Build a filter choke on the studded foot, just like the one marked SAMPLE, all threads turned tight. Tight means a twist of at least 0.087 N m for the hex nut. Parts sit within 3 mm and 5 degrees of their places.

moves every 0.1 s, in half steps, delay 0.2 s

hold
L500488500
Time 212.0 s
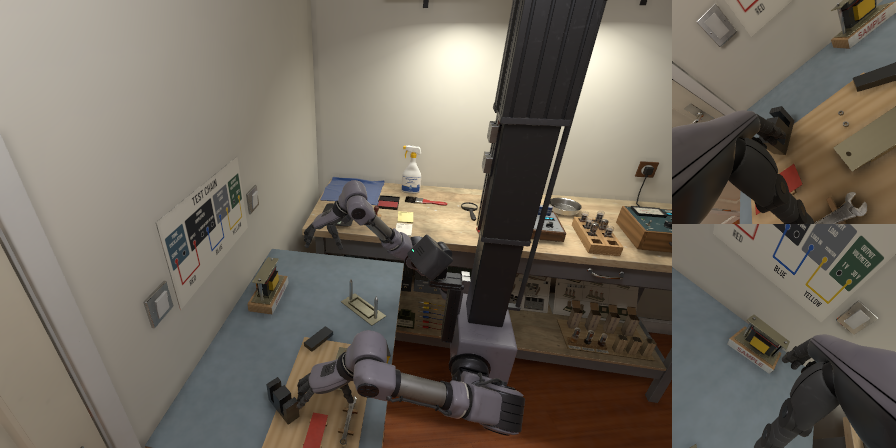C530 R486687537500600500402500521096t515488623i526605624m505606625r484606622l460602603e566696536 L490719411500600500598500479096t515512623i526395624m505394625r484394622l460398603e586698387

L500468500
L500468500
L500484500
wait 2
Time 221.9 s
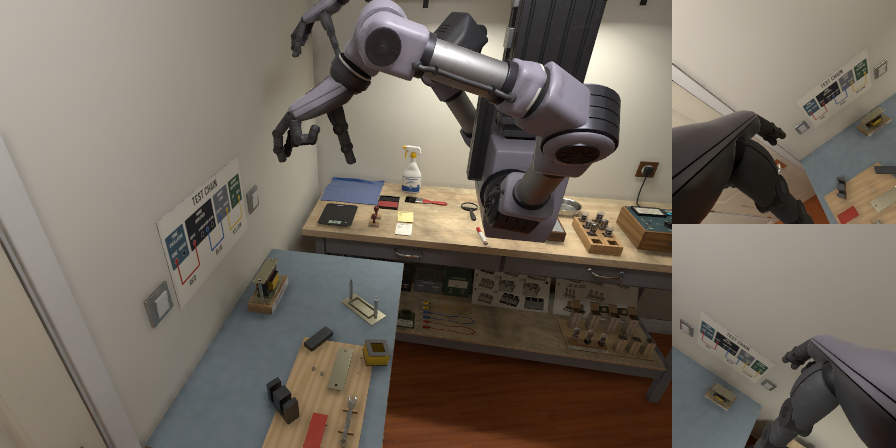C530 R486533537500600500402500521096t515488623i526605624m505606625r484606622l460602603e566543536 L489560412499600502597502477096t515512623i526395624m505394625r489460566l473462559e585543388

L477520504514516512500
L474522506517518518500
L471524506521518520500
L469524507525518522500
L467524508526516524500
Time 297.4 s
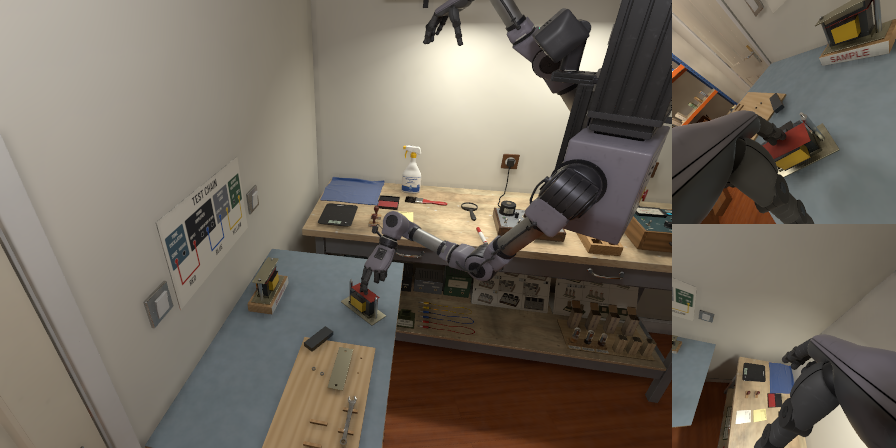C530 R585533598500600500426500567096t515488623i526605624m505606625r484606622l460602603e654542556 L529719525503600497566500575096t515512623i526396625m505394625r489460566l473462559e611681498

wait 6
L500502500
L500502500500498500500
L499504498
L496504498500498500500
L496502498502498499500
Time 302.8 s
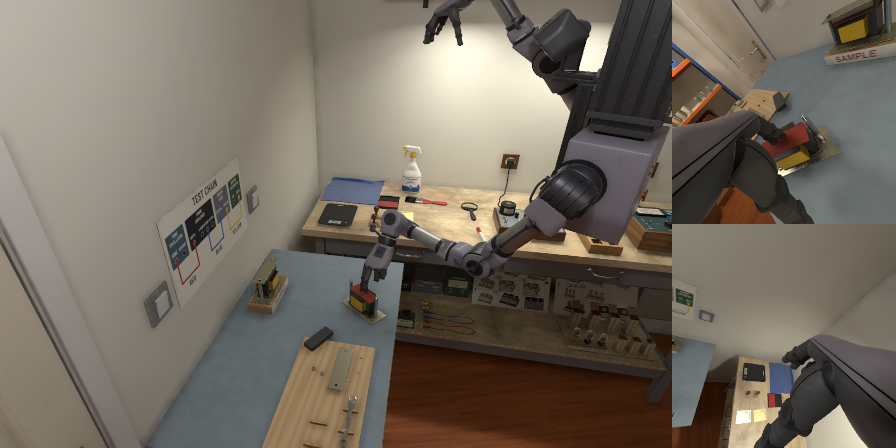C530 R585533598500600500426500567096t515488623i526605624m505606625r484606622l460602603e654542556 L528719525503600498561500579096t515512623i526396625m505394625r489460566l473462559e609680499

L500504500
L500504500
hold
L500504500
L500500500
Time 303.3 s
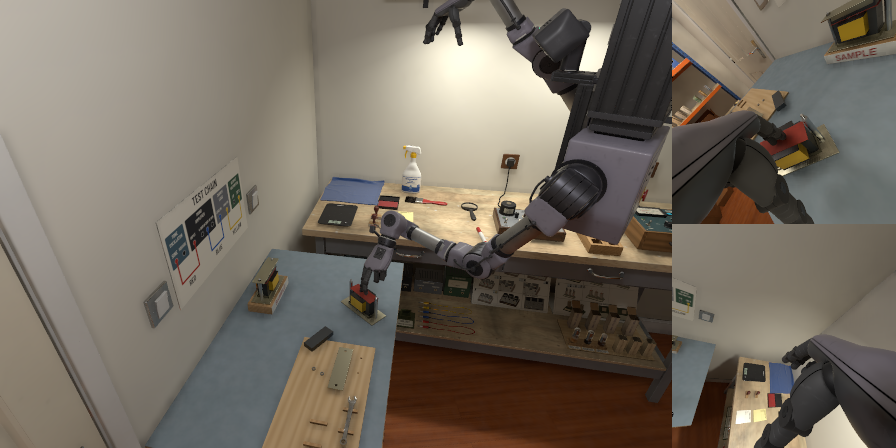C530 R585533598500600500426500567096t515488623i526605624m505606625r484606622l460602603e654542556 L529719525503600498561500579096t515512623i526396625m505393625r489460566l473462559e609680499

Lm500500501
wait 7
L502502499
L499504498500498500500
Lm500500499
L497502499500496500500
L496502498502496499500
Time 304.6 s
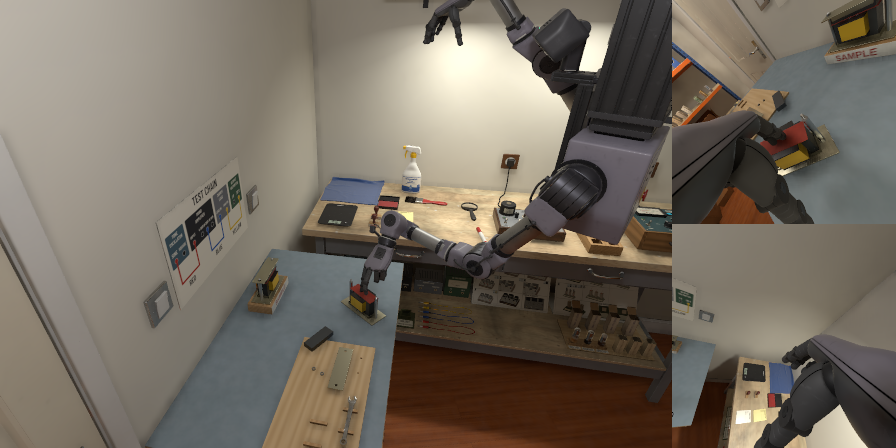C530 R585533598500600500426500567096t515488623i526605624m505606625r484606622l460602603e654542556 L528719525502600497561501579096t515512623i526396625m505393625r489460566l473462559e609679499

L496500498502496499500
L496502498500496500500
L497502499500496500500m500500501
hold
L500502500
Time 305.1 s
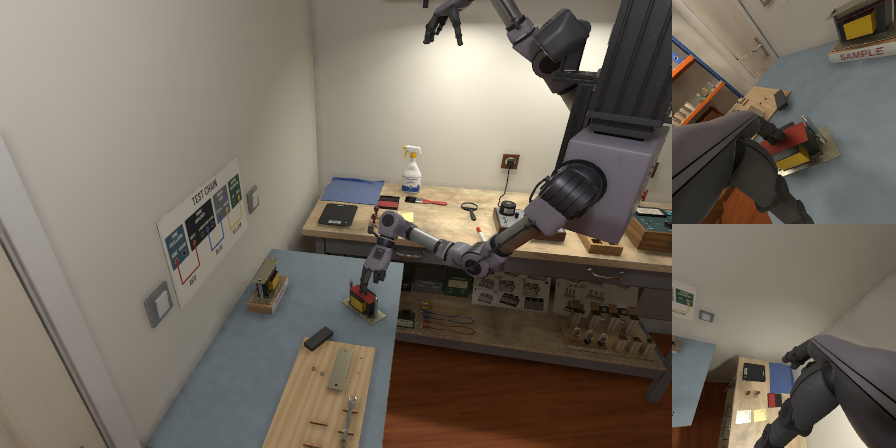C530 R585533598500600500426500567096t515488623i526605624m505606625r484606622l460602603e654542556 L528720525502600497558501582096t515512623i526396625m505394624r489460566l473462559e607679500

L500504500
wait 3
L500502500
L498502501
L497502499
L497504499
hold
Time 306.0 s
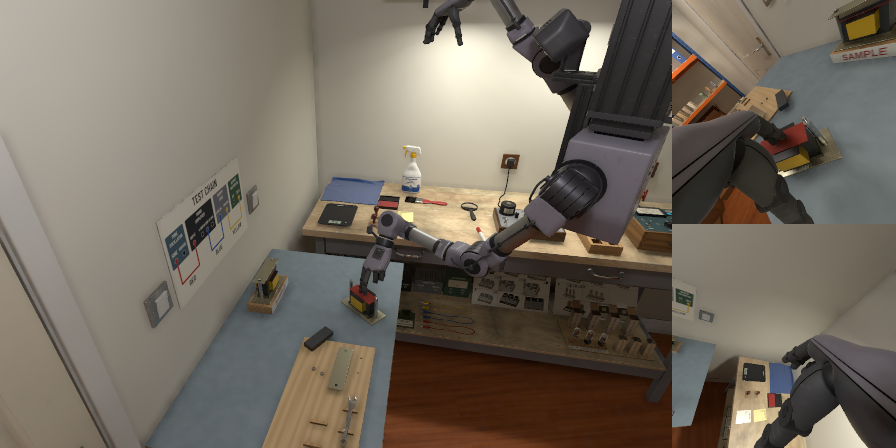C530 R585533598500600500426500567096t515488623i526605624m505606625r484606622l460602603e654542556 L527719525502600497557501582096t515512623i526396625m505393625r489460566l473462559e607678500

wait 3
L503502501
L504502502502498499500
hold
Lm500502501
hold
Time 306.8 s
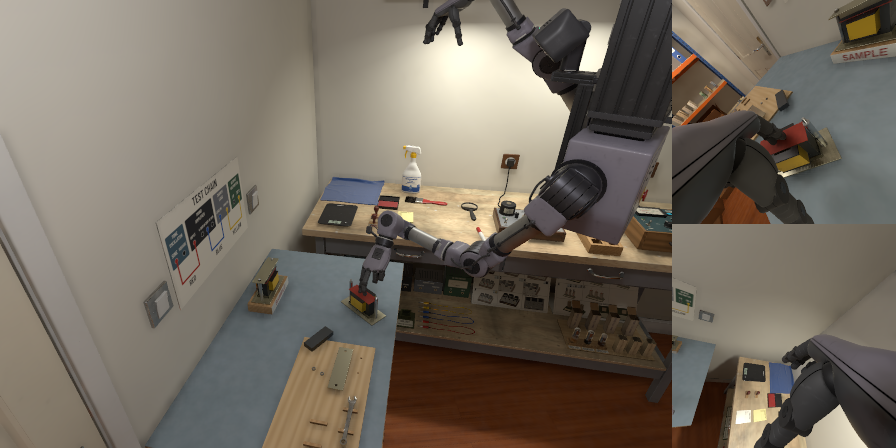C530 R585533598500600500426500567096t515488623i526605624m505606625r484606622l460602603e654542556 L527719525502600498557501582096t515512623i526396625m505393625r489460566l473462559e607678500

L501504502
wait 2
L501504502501498497500m500503500
L502502503
L502502503502498499500
L504502502m500503501
L504502502m500503501
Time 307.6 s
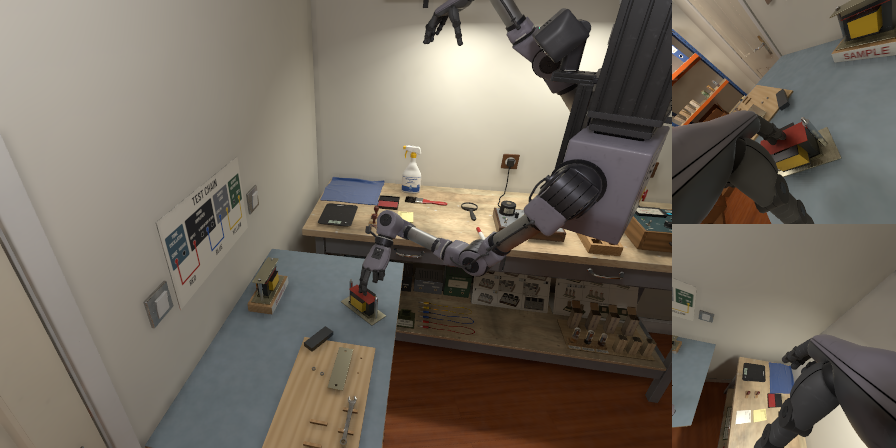C530 R585533598500600500426500567096t515488623i526605624m505606625r484606622l460602603e654542556 L527719525503600497555501583096t515512623i526396625m505393625r489460566l473462559e606678501

hold
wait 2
L500496500
L501492502m500504501
L500482500
L500476500m500499499
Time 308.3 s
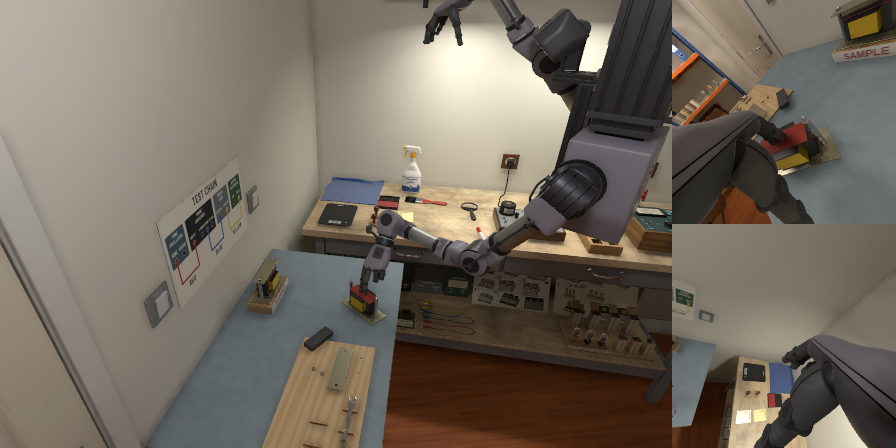C530 R585533598500600500426500567096t515488623i526605624m505606625r484606622l460602603e654542556 L527719525503600497555501583096t515512623i526396625m505395626r489460566l473462559e607678501

L500470500m500497499
L498470501
L500480500
L500492500
hold
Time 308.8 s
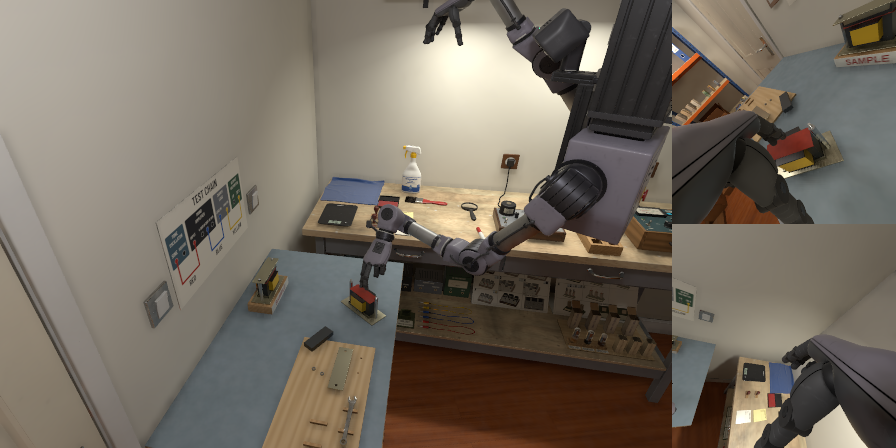C530 R585533598500600500426500567096t515488623i526605624m505606625r484606622l460602603e654542556 L527712526503600498555500583096t515512623i526396625m505394625r489460566l473462559e606677502

hold
hold
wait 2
L495512503
L492524507
L491528508
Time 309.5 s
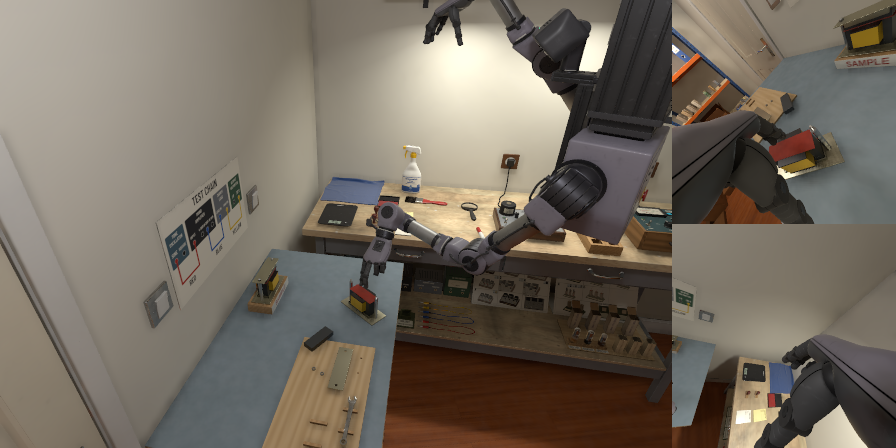C530 R585533598500600500426500567096t515488623i526605624m505606625r484606622l460602603e654542556 L527713526503600498555500583096t515512623i526396625m505394625r489460566l473462559e606677502

L492524507
L495516503
L498506501
hold
hold
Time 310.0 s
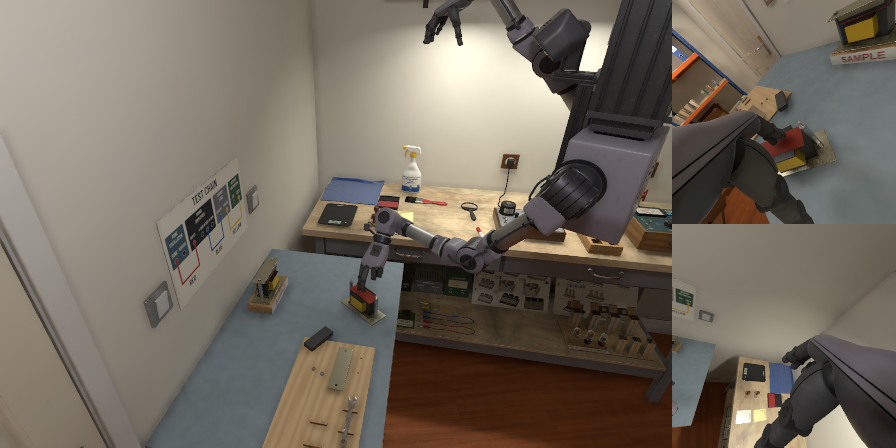C530 R585533598500600500426500567096t515488623i526605624m505606625r484606622l460602603e654542556 L526718527503600498555500583096t515512623i526396625m505394625r489460566l473462559e605676502

L500502500
L500504500
L500506500
hold
L500504500
L500504500
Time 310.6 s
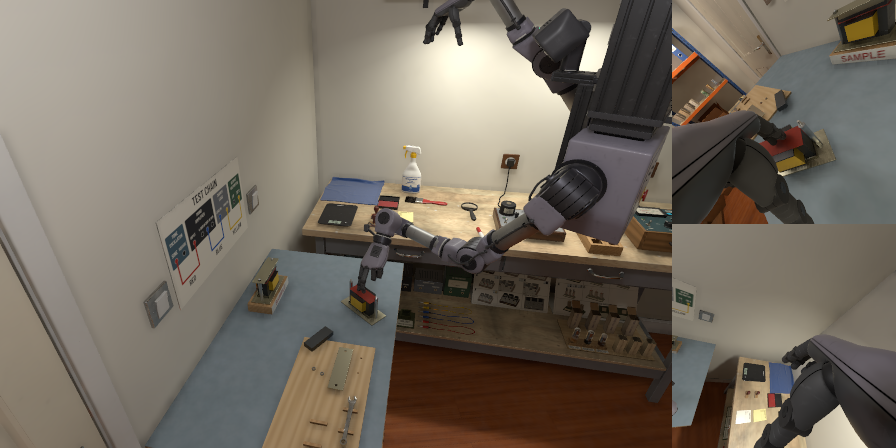C530 R585533598500600500426500567096t515488623i526605624m505606625r484606622l460602603e654542556 L526719527503600498555500583096t515512623i526396625m505394625r489460566l473462559e605676502

L500504500
L500504500
L500500500
hold
hold
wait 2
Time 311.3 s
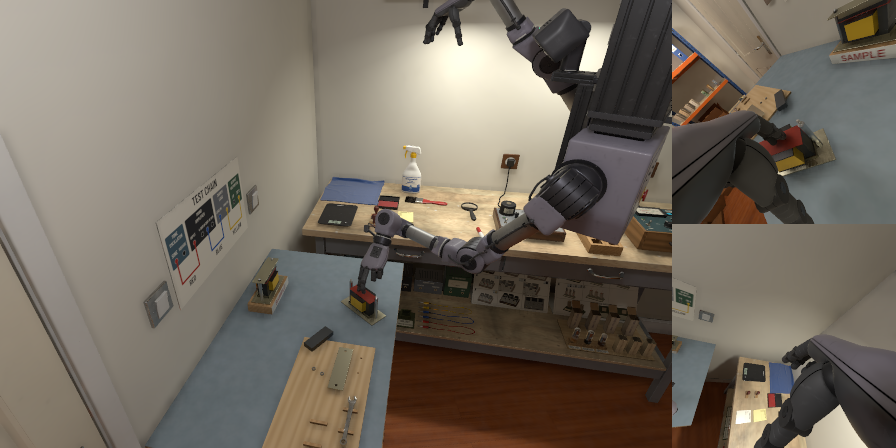C530 R585533598500600500426500567096t515488623i526605624m505606625r484606622l460602603e654542556 L525719527503600498555500583096t515512623i526396625m505394625r489460566l473462559e605676502

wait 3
L500502500m500500501
hold
L501504502
L500506500500498500500
L500504500
L499502498502498499500
L499502498
L497502499502498499500
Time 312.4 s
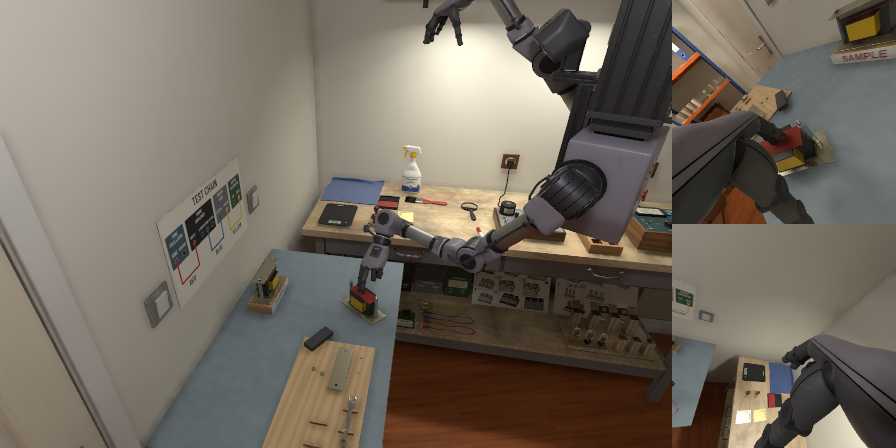C530 R585533598500600500426500567096t515488623i526605624m505606625r484606622l460602603e654542556 L525719527503600497554501584096t515512623i526396625m505394626r489460566l473462559e604676502

hold
L499504498m500500499
hold
hold
hold
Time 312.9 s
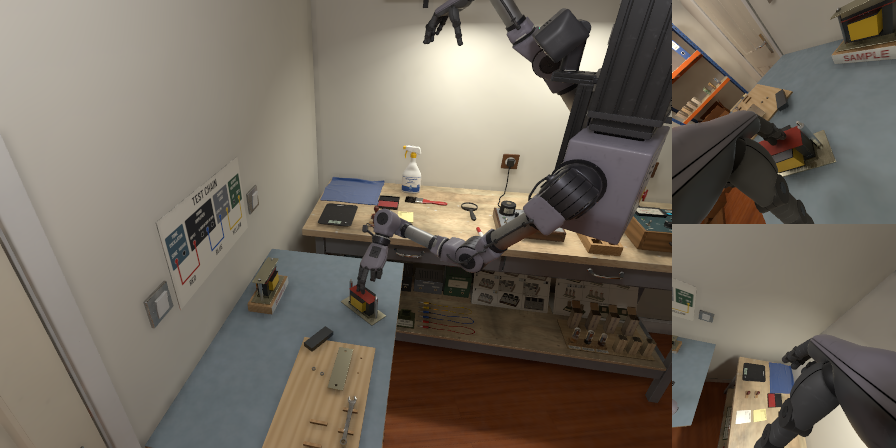C530 R585533598500600500426500567096t515488623i526605624m505606625r484606622l460602603e654542556 L525720527503600498554501584096t515512623i526396625m505394625r489460566l473462559e604676502

hold
L500496500
L500490500m500500501
L500482500
L500476500
L500472500
L500470500
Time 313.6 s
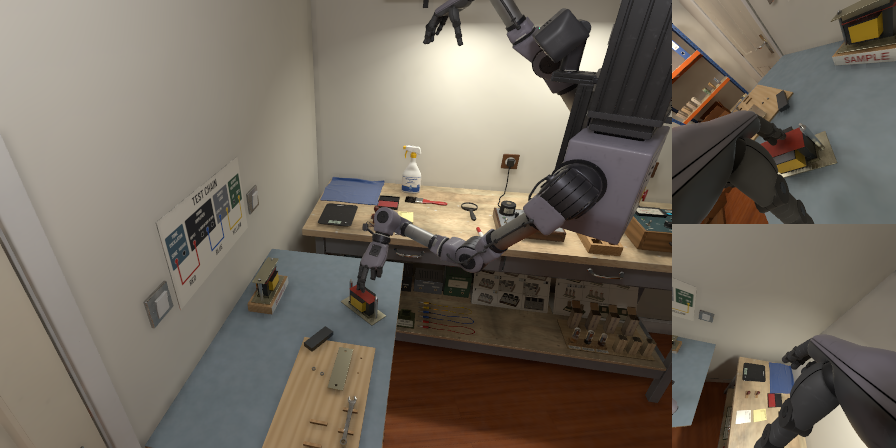C530 R585533598500600500426500567096t515488623i526605624m505606625r484606622l460602603e654542556 L525716527503600498553500585096t515512623i526396625m505393626r489460566l473462559e604676502

L500480500
hold
hold
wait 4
L489496486500512500500t500497501i500504501m500504500
L477494472500524500500t500493502i499507501m500507500
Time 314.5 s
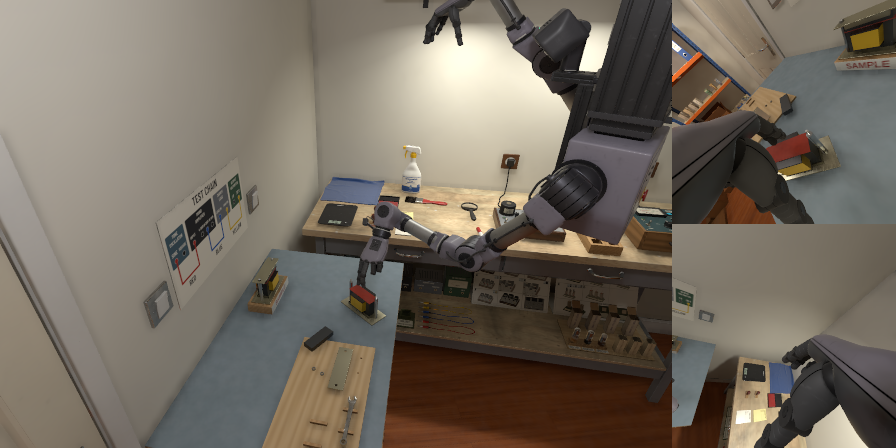C530 R585533598500600500426500567096t515488623i526605624m505606625r484606622l460602603e654542556 L525712527503600498553500584096t515512623i526396625m505394626r489460566l473462559e603675503

L468498461500532500500t500490501i499509500m500510500
L468502461501536502500t500489501i499506499m500511500
L468506458501538502500t500490500m500511500
L468508458501540502500t500490500i500504499m500511500
L467508459501540502500t500490500i499507500m500510500
